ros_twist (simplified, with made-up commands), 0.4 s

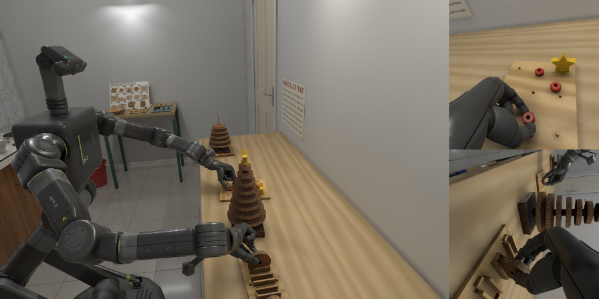R 626 -402 64, 67 5 -74, -7 100 0, 10, tips 15 32 125, 24 57 126, 6 57 126, -10 40 66, -21 39 60. L 611 80 26, 21 -36 -91, -87 -50 0, 8, tips 16 -29 124, 16 -61 124, 6 -44 67, -9 -40 60, -21 -40 54. Base. Camera 526 -1039 628, 6 93 -35, 99 -8 -6

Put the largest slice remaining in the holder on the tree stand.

right_twist: {linear: {x: 0.000, y: -0.001, z: 0.006}, angular: {x: 0.00, y: 0.00, z: 0.00}}
right_gripper: {position: 0.000}
right_thumb: {thumb_x: 0.005, thumb_y: 0.049, thumb_z: -0.019}
right_index: {index_x: -0.003, index_y: -0.025, index_z: -0.010}
right_middle: {middle_x: -0.002, middle_y: -0.024, middle_z: -0.011}
right_ring: {ring_x: 0.000, ring_y: 0.000, ring_z: -0.010}
right_little: {little_x: 0.003, little_y: 0.003, little_z: -0.011}
left_twist: {linear: {x: 0.001, y: -0.001, z: 0.003}, angular: {x: 0.00, y: 0.00, z: 0.00}}
left_gripper: {position: 0.000}
left_thumb: {thumb_x: 0.000, thumb_y: 0.000, thumb_z: 0.000}
left_index: {index_x: 0.000, index_y: 0.000, index_z: 0.000}
left_middle: {middle_x: 0.000, middle_y: -0.003, middle_z: -0.004}
left_ring: {ring_x: -0.002, ring_y: -0.002, ring_z: -0.001}
left_little: {little_x: -0.001, little_y: -0.003, little_z: -0.002}
cmd_vel: {linear: {x: 0.000, y: 0.000}, angular: {z: 0.000}}
